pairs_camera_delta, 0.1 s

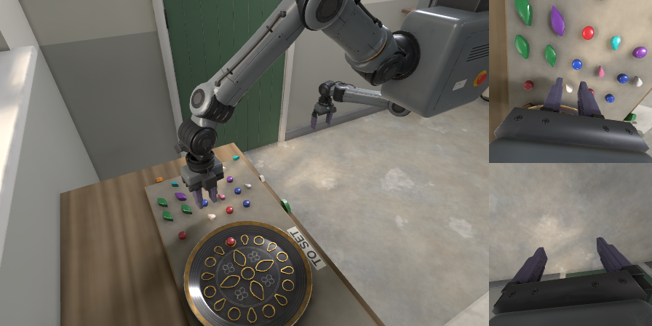R 424 -219 1574, 1 77 64, -88 30 -36, 94. L -105 99 767, 0 77 64, 83 -35 43, 30. Base. Camera 1410, -1 -77 -64

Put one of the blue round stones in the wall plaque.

R: position x=+0 y=+0 z=+0 | L: position x=-20 y=-28 z=+34 rotation rx=+0.0 ry=-1.9 rz=-1.6 | base forward=+0 left=+0 turn_left=+0.0
